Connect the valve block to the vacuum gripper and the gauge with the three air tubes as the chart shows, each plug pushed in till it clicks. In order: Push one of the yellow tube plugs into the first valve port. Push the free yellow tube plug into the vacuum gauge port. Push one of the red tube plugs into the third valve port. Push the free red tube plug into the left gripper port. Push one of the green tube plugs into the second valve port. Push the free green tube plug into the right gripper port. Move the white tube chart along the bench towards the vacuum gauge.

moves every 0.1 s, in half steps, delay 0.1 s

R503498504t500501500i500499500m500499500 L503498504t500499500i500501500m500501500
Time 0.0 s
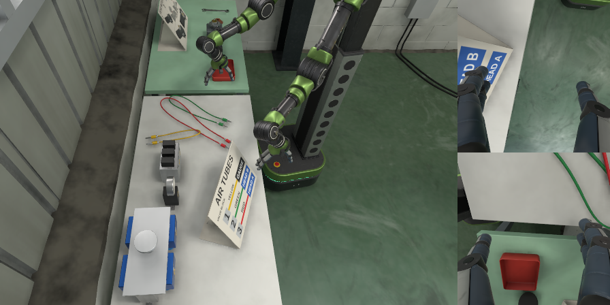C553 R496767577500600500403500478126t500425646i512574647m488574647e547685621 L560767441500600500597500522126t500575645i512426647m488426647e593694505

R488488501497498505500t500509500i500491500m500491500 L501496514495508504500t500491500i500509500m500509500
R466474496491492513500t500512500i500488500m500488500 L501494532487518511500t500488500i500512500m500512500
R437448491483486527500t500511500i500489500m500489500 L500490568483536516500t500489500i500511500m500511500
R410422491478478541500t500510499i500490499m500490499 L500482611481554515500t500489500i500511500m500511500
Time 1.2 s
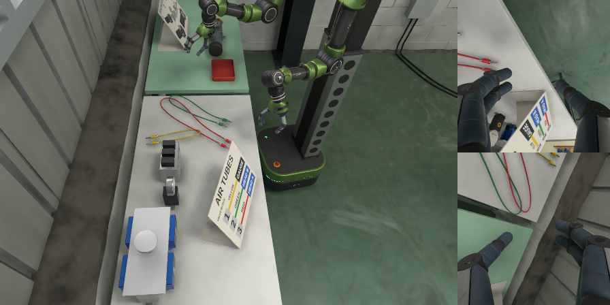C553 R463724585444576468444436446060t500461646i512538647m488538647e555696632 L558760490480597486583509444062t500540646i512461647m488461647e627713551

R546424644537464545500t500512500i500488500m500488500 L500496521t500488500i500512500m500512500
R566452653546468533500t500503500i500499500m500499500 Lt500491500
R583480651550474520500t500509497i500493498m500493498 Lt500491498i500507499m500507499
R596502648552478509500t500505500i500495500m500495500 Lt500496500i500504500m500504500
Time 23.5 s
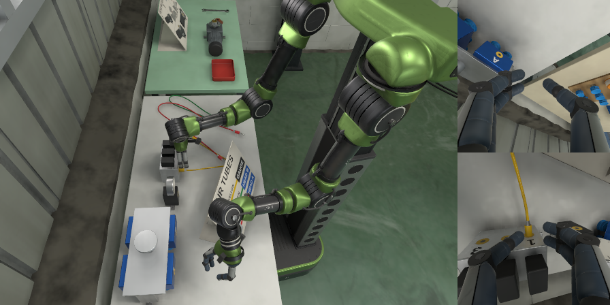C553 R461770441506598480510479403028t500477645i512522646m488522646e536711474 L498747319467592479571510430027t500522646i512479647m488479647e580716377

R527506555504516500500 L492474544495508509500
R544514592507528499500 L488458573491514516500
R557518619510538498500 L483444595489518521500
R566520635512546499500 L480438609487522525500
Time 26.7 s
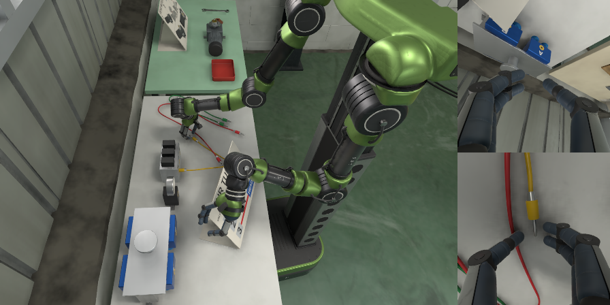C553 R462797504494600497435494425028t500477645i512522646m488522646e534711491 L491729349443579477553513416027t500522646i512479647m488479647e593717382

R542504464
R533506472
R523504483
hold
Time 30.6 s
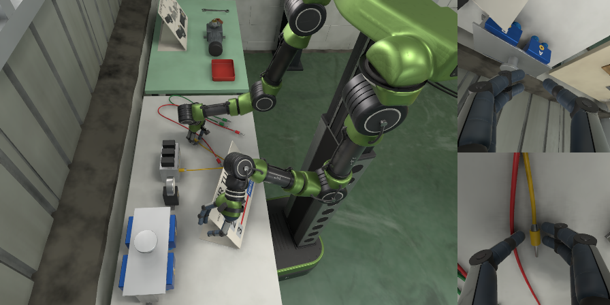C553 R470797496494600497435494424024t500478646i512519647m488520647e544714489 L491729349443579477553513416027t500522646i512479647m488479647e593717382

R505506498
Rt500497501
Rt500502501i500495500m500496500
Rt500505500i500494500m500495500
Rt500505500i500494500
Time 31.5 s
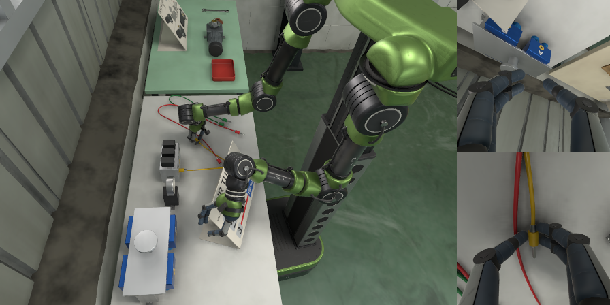C553 R470797496495600497435494424012t500484646i512512647m488514647e544714488 L491729349443579477553513416027t500522646i512479647m488479647e593717382

Rt500512495i500490495m500491496
Rt500522489i500482491m500483492
Rt500528485i500477489m500478490
Rm500479490
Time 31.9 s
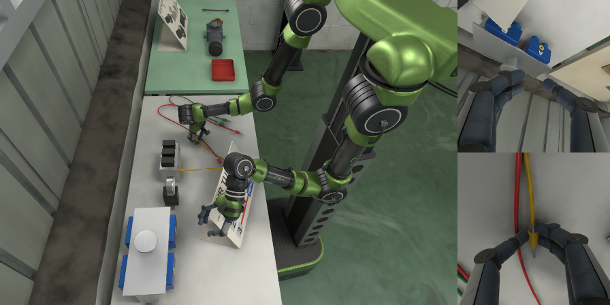C553 R470797496494600497435494424009t500485645i512510647m488512646e544714488 L491729349443579477553513416027t500522646i512479647m488479647e593717382

hold
hold
R513478500500498500500t500525487
R523450499499494502500
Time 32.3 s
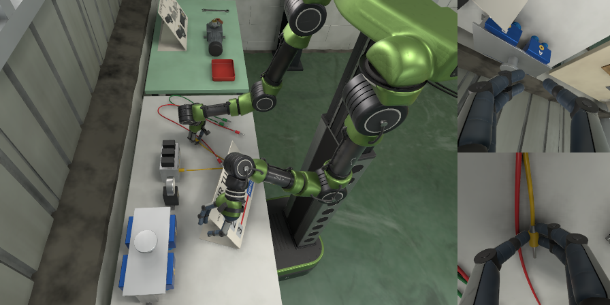C553 R470797496494600497435494424008t500486644i512510647m488512646e544715488 L491729349443579477553513416027t500522646i512479647m488479647e593717382

R538416489500484504500
R546398473498472508500
R548404440499464511500
R541424406498462512500
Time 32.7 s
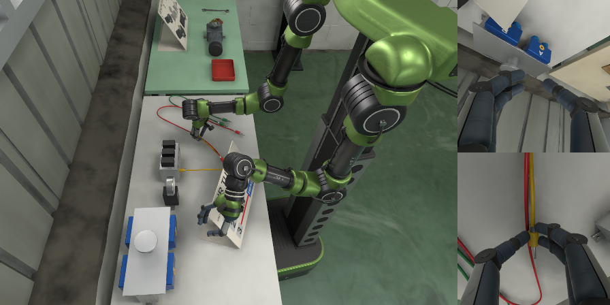C553 R475786494492600496441492419008t500487644i512510647m488512646e554716489 L491729349443579477553513416027t500522646i512479647m488479647e593717382

R530454380497462510500
R520478365494462506500
R513494357496464503500
R511500356495466502500
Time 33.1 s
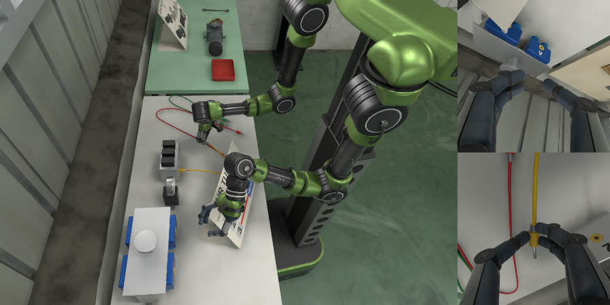C553 R480777479488599493458489410008t500487644i512510647m488512646e563717489 L491729349443579477553513416027t500522646i512479647m488479647e593717382

R511502356496466500500
R513502357496466500500
R514502355496468500500
R511500356496468498500
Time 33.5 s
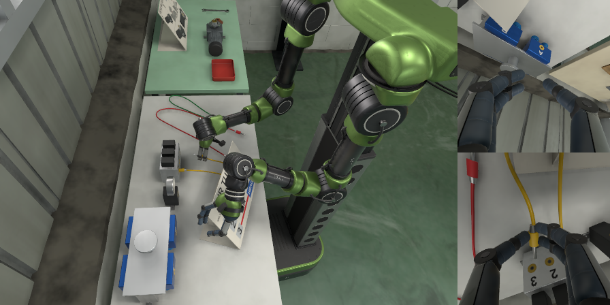C553 R482777452489599489480487403008t500486644i512510647m488512646e559717485 L491729349443579477553513416027t500522646i512479647m488479647e593717382

R507502356497470496500
R499506359500472496500 L502500501
R477514370504474493500
R454524387506476492500
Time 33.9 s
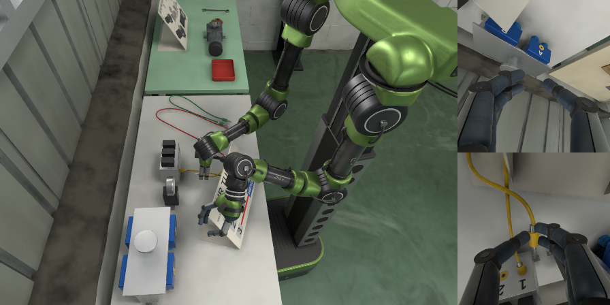C553 R483778428492599487497487401008t500486644i512510647m488512646e551715475 L491729349443579477553513416027t500522646i512479647m488479647e593717382

R438528421505480491500
R436526454503486495500
R455516483
hold
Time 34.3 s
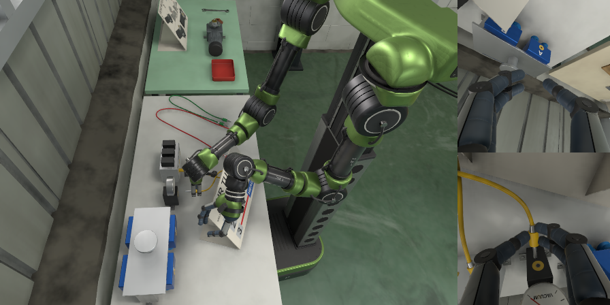C553 R474782412499599490509490401008t500486644i512510647m488512647e537707460 L491730348443579477553513416027t500522646i512479647m488479647e593717382

hold
hold
hold
hold
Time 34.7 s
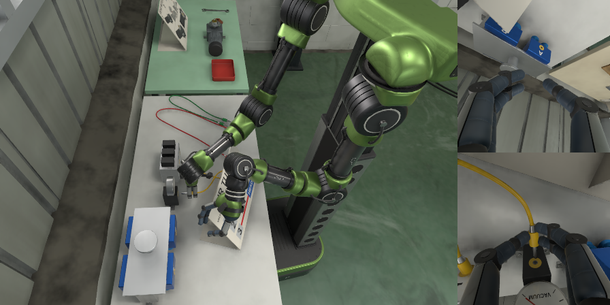C553 R471783411499599490510490401008t500487644i512510647m488512647e534706458 L491729349443579477553513416027t500522646i512479647m488479647e593717382

R496500500500502500500
R491502500500504500500
R487502500498506499500
R487502500498506499500
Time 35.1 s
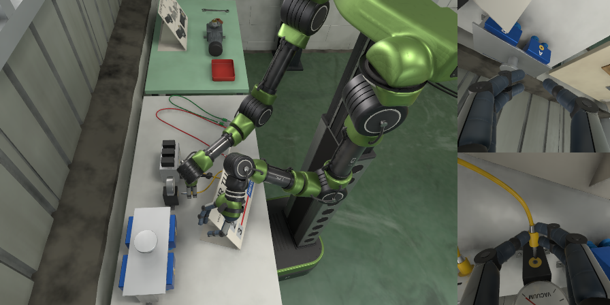C553 R471783411499599490510490401008t500486644i512510647m488512647e533705458 L491730348443579477553513416027t500522646i512479647m488479647e593717382

R484500500
R482498499
R478498499
R473498499
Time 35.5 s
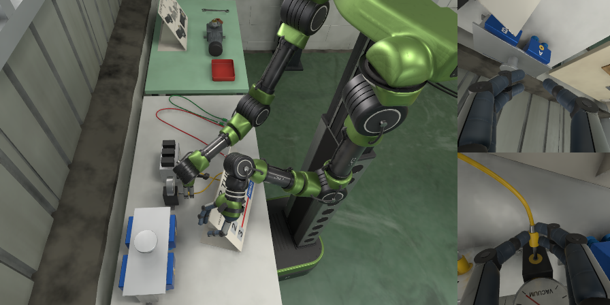C553 R468784411499599489507489401008t500487644i512510647m488512647e531703456 L491729349443579477553513416027t500522646i512479647m488479647e593717382

R467498498
R464498499
R460496499
R460498499
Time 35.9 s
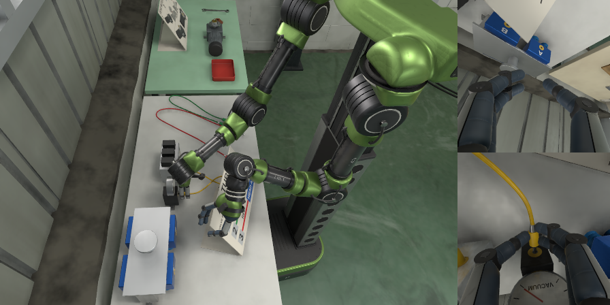C553 R463784411499599489507490401008t500487644i512510647m488512647e526700454 L491729349443579477553513416027t500522646i512479647m488479647e593717382

R454498498
R456498497
R467498498
hold
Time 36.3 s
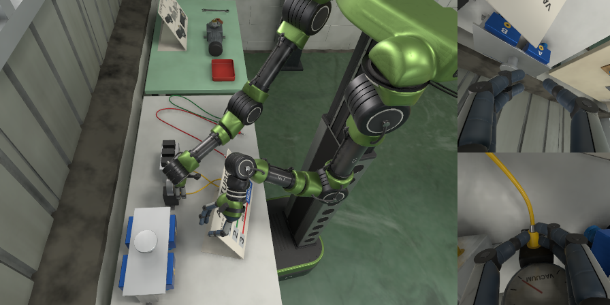C553 R460784411501599490507490401008t500487644i512510647m488512647e521696451 L492729348443579477553513416027t500522646i512479647m488479647e593717382

R482498499
R496498500
R502498501
R506498501
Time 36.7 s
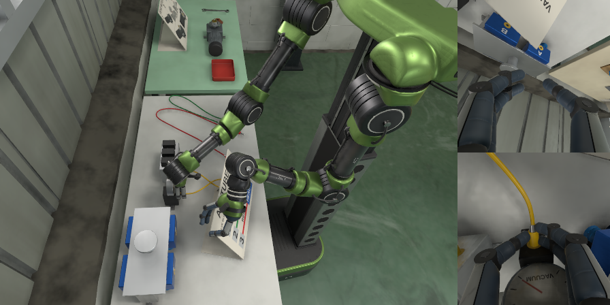C553 R460784411500599490508490401008t500487644i512510647m488512647e522697451 L492729348443578477553514416027t500522646i512479647m488479647e593717382

R506498501
hold
hold
hold
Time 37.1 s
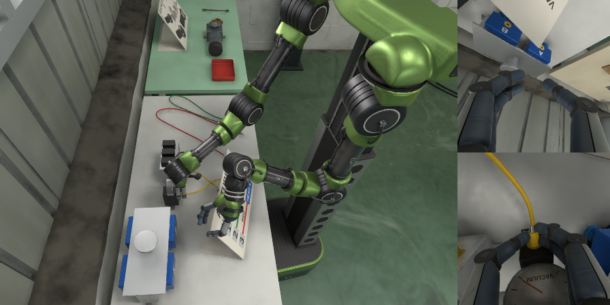C553 R460784411499599489507489401008t500487644i512510647m488512647e524699453 L491730349443579477553513416027t500522646i512479647m488479647e593717382

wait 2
Rt500522489i500481490m500481491
Rt500510495i500493495m500492495
Rt500496501i500506499m500504499
Rt500491502i500511500m500509500
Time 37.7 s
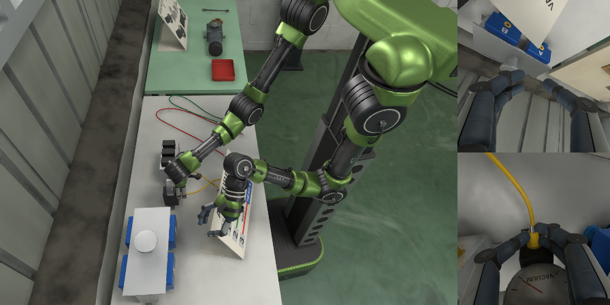C553 R460784411499599489507490401008t500486644i512510647m488513647e524699453 L491730349443579477553513416027t500522646i512479647m488479647e593717382

Rt500490502i500512500m500509500
Rt500491502i500509501m500509501
Rt500497500i500503500m500503500
hold
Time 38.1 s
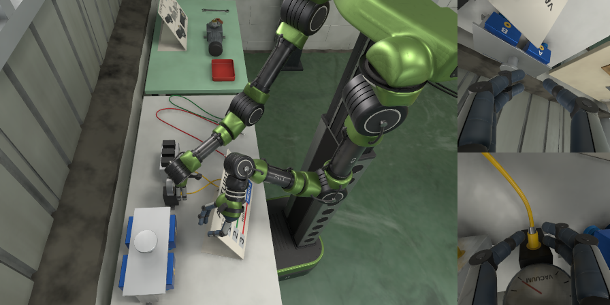C553 R461784410499599489507489401028t500477646i512521646m488521646e524699453 L491729348443579477553513416027t500522646i512479647m488479647e593717382

R505486503t500502500m500499500
R512464502t500501500
R517436502496496507500
R517414502487488516500
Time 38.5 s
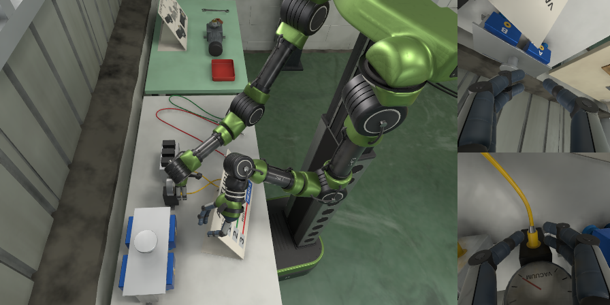C553 R461783410499599489507489401028t500477646i512522647m488522646e526700454 L491730348443579477553513416027t500522646i512479647m488479647e593717382

R518400505480482525500
R516400509478480529500
R512412507481480526500
R506440506488486518500
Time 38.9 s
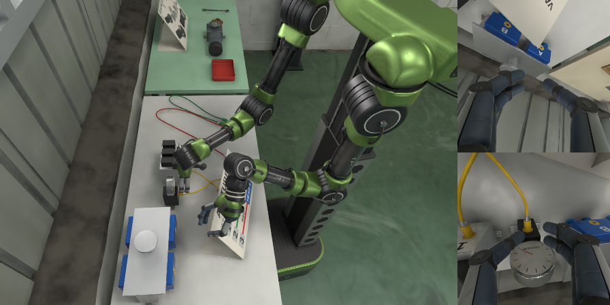C553 R463769410490598481515483403028t500477646i512522646m488522647e537708463 L491730348443579477553513416027t500522646i512479647m488479647e593717382

hold
hold
hold
hold
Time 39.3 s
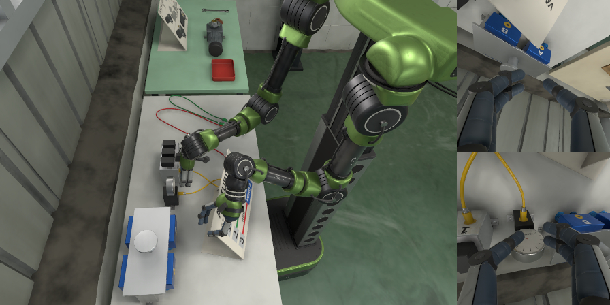C553 R464760411483595474524478405028t500477646i512522646m488522647e541711467 L491729349443579477553513416027t500522646i512479647m488479647e593717382

hold
B500497498
B499487493
B497472487
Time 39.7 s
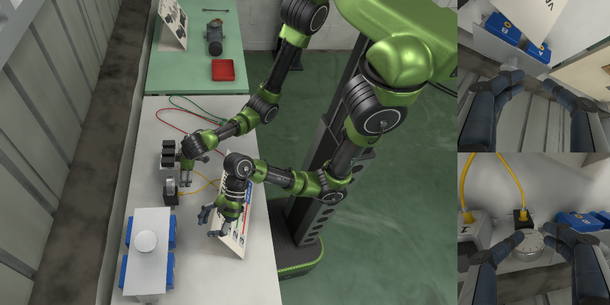C553 R464759411482595474524478405028t500477646i512522646m488522647e541711467 L491730349443579477552513416027t500522646i512479647m488479647e593717383

B496459480
B495450475
B494444472
B493442471
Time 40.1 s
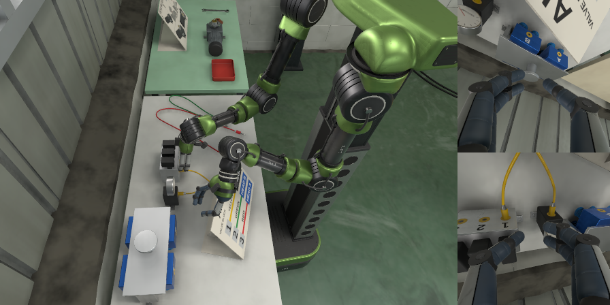C553 R460759435481595475518478404028t500477646i512522646m488522647e541711487 L484730371442579480548514413027t500522646i512479647m488479647e588717399

B494445473
B495452476
B496463481
B497476487
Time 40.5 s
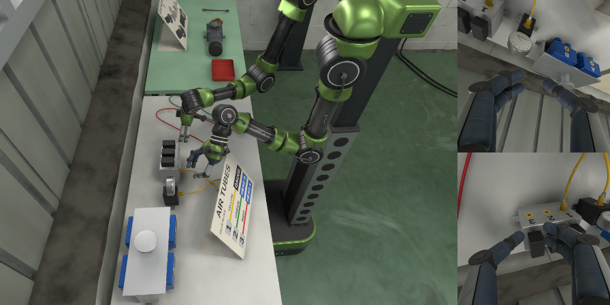C553 R458759472479595476510478403028t500477646i512522646m488522647e543711515 L476729407440579485540513409027t500522646i512479647m488479647e582717424

B499489494
hold
hold
hold
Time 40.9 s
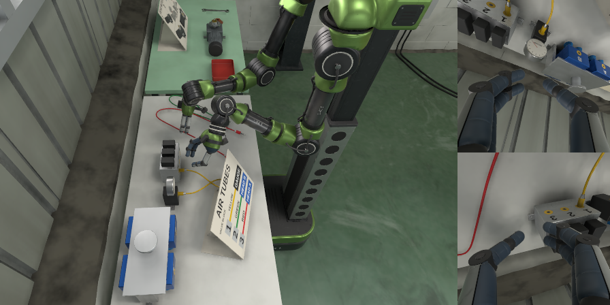C553 R458759481478595477508478403028t500477646i512522646m488522647e543711523 L475729415440579486538513408027t500522646i512479647m488479647e581717431

hold
hold
hold
hold
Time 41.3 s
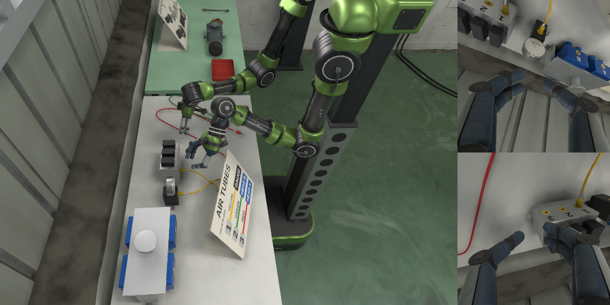C553 R458759480478595477508478403028t500477646i512522646m488522647e544711523 L474730414440579487538513409027t500522646i512479647m488479647e581717431

hold
hold
hold
hold
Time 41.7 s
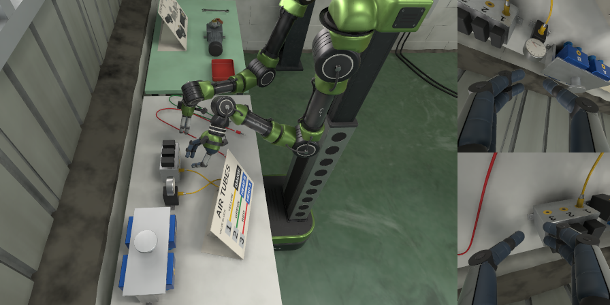C553 R458759481478595477508478403028t500477646i512522646m488522647e544711523 L474730415440579486538513409027t500522646i512479647m488479647e581717431

hold
R506498527503500499500 L505514523508490501500
R508498556506500496500 L507534547520478503500
R513496593509500492500 L510560575535464508500
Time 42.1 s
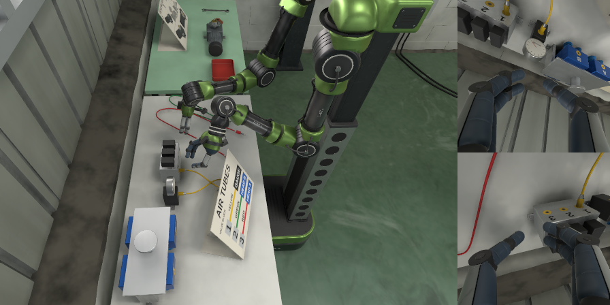C553 R458759481478595477508479403028t500477646i512522646m488522647e544711523 L475730415440579487539514409027t500522646i512479647m488479647e581717431

R516496620512500489500 L514576596548456514500
R520496640515498486500 L516582601556448515500
R522496647518498485500 L520580596560444510500
R521496649518498485500 L526574585560440504500
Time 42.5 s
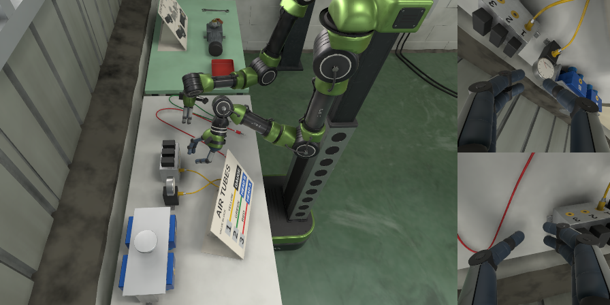C553 R459759496483597482507483402028t500477646i512522646m488522647e547713529 L476740427438578490554534423027t500523646i512479647m488479647e582717431

R521496649517500487500 L529570577558438497500
R520496646517500487500 L536566569556434490500
R521498642517500487500 L539564564553434486500
R519496625515500488500 L548562558551432481500
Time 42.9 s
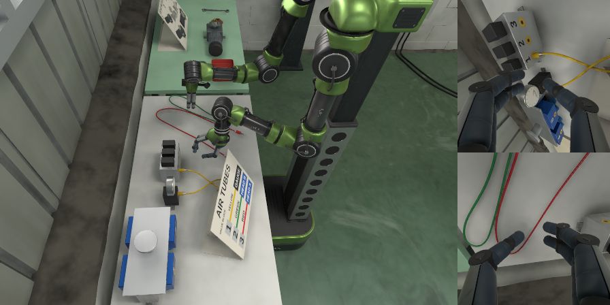C553 R463759525492599492507493401028t500477646i512522646m488522647e551715535 L480754443439579494576556468027t500523646i512479647m488479647e583717430

R516498601512500489500 L553562554548430478500
R510498563 L559562550541430472500
R505498529505500498500 L562564548537430466500
R503498510 L563564551529430457500
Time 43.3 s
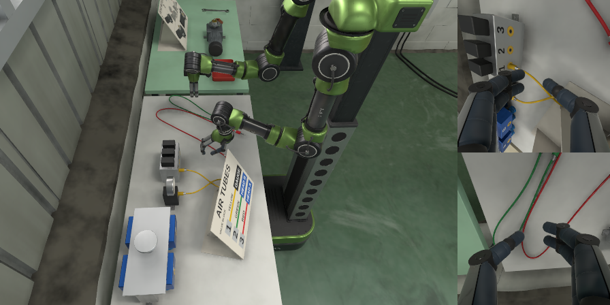C553 R466758543499600499507499400028t500477646i512522646m488522647e552715539 L489765453451587494586549516027t500523646i512479647m488479647e584717430

L564566555524432453500
L563568562517434451500
L562568567510434451500
L554560565507440460500
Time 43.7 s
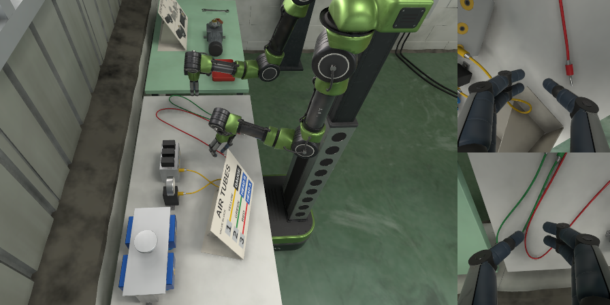C553 R466758544499600500507500400028t500477646i512522646m488522647e552715539 L498775460473596493582526552027t500523646i512479647m488479647e581717431

L543550559505450472500
L529532539503466484500
hold
hold
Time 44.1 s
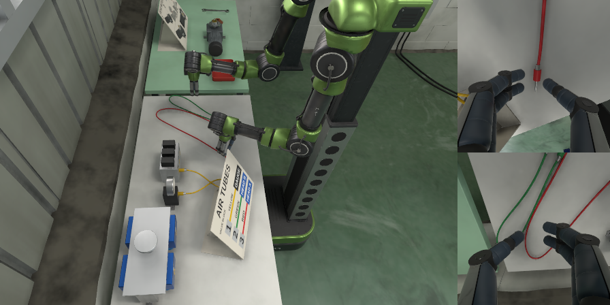C553 R466758544499600500507500400028t500477646i512522646m488522647e552715539 L508786472499600492562507578027t500523646i512479647m488479647e578717432

hold
hold
hold
hold
L501516498500502500500
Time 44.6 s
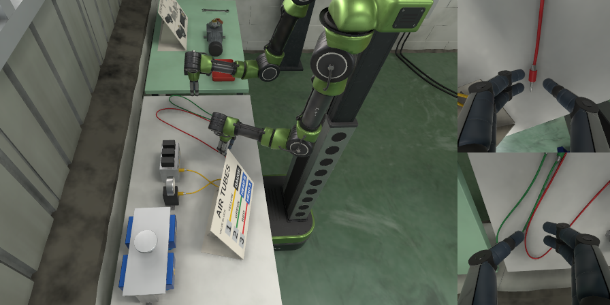C553 R466758544499600500507500400028t500477646i512522646m488522647e552715539 L508786473500600493560506580027t500523646i512479647m488479647e577717432

L499532496500504500500
L499546496
L499548497499504502500
L501544498
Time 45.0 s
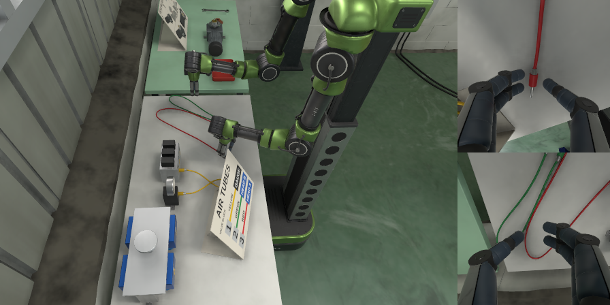C553 R466758544499600500507500400028t500477646i512522646m488522647e552715539 L508791472500600493561506579027t500523646i512479647m488479647e576717432

L503536499
L503522499
hold
hold
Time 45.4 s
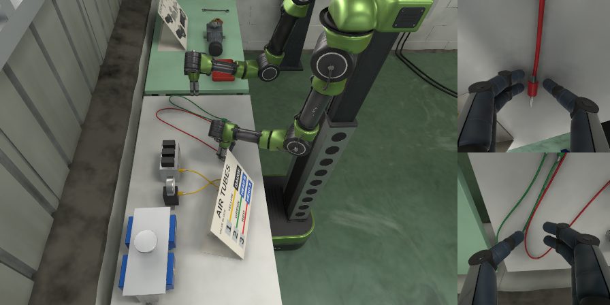C553 R466758544499600500507500400028t500477646i512522646m488522647e552715539 L508797472499600492562506578027t500522645i512479647m488479647e575717433

L503506499500500500500
hold
hold
Lt500496501i500505500m500505500
hold
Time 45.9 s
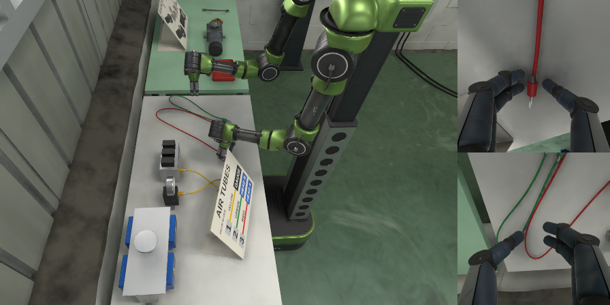C553 R466758544499600500507500400028t500477646i512522646m488522647e552715539 L508797472500600493562506578026t500521645i512479647m488479647e575717433

Li500506500m500506500
Lt500495500i500506500m500506500
Lt500494500i500506500m500506500
Li500506500m500506500
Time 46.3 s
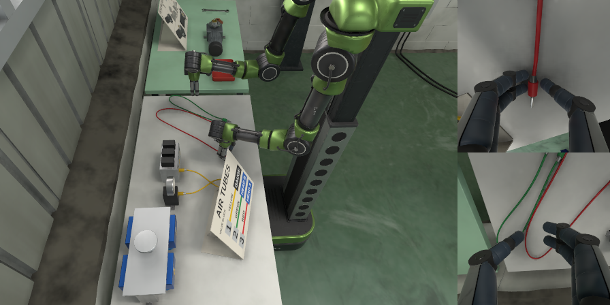C553 R466758544499600500507500400028t500477646i512522646m488522647e552715539 L508797472500600493562505578015t500517646i512485647m488485647e575717433

L501504496t500499500i500506500m500501500
Lt500501500i500506500
Lt500494498i500504498m500506498
Lt500483493i500511494m500514494
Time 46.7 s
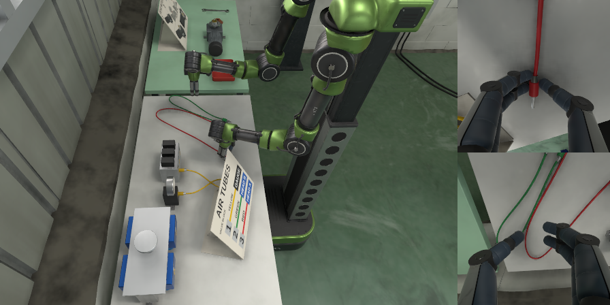C553 R466758544499600500507500400028t500477646i512522646m488522647e552715539 L508797472500600493562506578011t500516645i512490648m488486647e575717433

Lt500474487i500517490m500521490
Lt500473485i500520489m500522489
Lt500474486i500520490
Lt500475487
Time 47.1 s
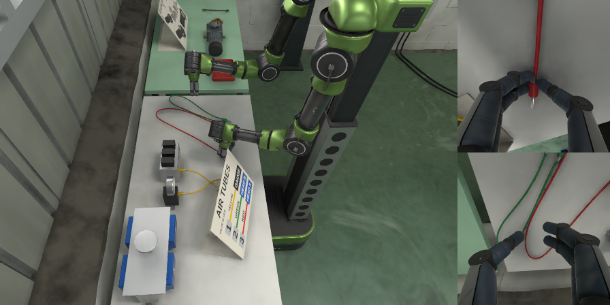C553 R466758544499600500507500400028t500477646i512522646m488522647e552715539 L508797472499600493562506578007t500513644i512490646m488488647e575717433

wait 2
L503476497501506503500
L503452497502514507500
L501432498505534516500
R503498499 L499430497508554526500
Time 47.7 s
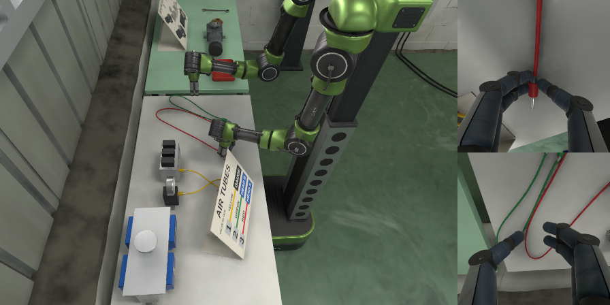C553 R466758544499600500507500400028t500477646i512522646m488522647e552715539 L508794472498600493564506576007t500513644i512490646m488488647e576717432

L493434496507568534500
L487440494504574537500
L479450493499576535500
L472460490493576532500
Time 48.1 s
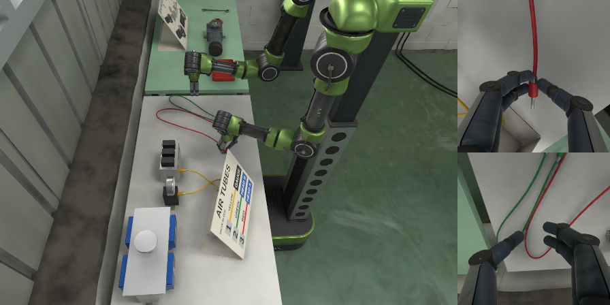C553 R466758544499600500507500400028t500477646i512522646m488522647e552715539 L506783471479598501585517550007t500513644i512490646m488488647e583717430

L465472490489578526500
L463480492484580522500
L461488491481580519500
L461494491478580516500
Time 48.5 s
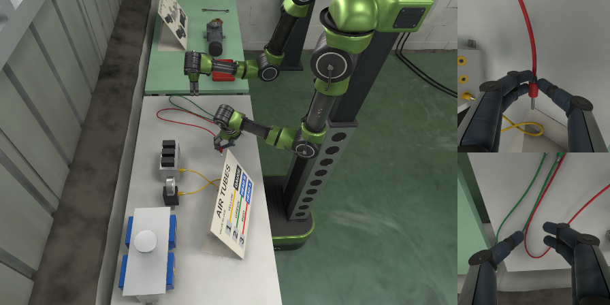C553 R466758544499600500507500400028t500477646i512522646m488522647e552715539 L500778470465593510594534507007t500513644i512490646m488488647e582717430

L461498491475580512500
L461502491473580510500
L460502493474580508500
L460504493473582504500
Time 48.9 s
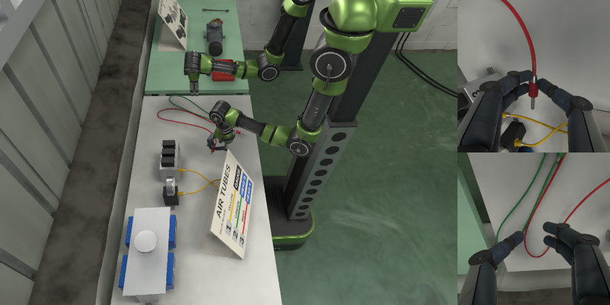C553 R466758544499600500507500400028t500477646i512522646m488522647e552715539 L493777469463592514583539460007t500513644i512490646m488488647e577717432

L458504494473582499500
L456506493472580497500
L452508492470578490500
L449510493470576483500
